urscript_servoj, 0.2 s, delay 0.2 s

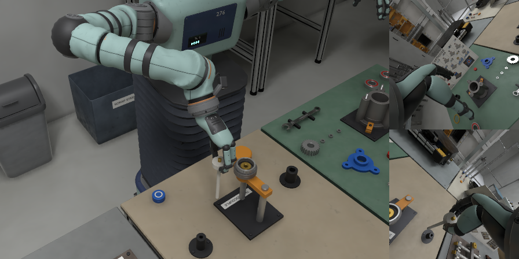R joints 113 80 -95 99 -116 69 -150, 591 -282 258, 0 0 -100, 100 -1 0, 25, tips 13 20 104, 18 58 105, 3 58 105. L joints -8 95 59 121 132 -110 70, 372 389 351, 0 0 -100, -100 0 0, 81, tips 13 10 103, 18 -89 104, 3 -90 105. Torso joints 209. Base. Camera 1123 -684 925, -64 40 -66, 53 85 1
servoj([1.9641, 1.3934, -1.6518, 1.7345, -2.0185, 1.1973, -2.6119]) # right
rq_move(176) # right
set_thumb([0.013, 0.020, 0.104]) # right
set_index([0.018, 0.058, 0.105]) # right
set_middle([0.003, 0.058, 0.105]) # right
servoj([-0.1458, 1.6667, 1.0245, 2.1142, 2.3073, -1.9281, 1.2218]) # left
rq_move(0) # left
set_thumb([0.013, 0.010, 0.103]) # left
set_index([0.018, -0.089, 0.104]) # left
set_middle([0.003, -0.090, 0.105]) # left
set_torso([0.209])
set_base([0.000, 0.000, 0.0000])

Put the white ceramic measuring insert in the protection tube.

servoj([2.1022, 1.2820, -1.6412, 1.8322, -2.0646, 1.3649, -2.4579]) # right
rq_move(223) # right
set_thumb([0.014, 0.035, 0.101]) # right
set_index([0.017, 0.048, 0.103]) # right
set_middle([0.003, 0.053, 0.104]) # right
servoj([-0.1468, 1.6636, 1.0177, 2.1177, 2.3001, -1.9214, 1.2187]) # left
set_torso([0.211])
set_base([0.000, 0.000, -0.0001])
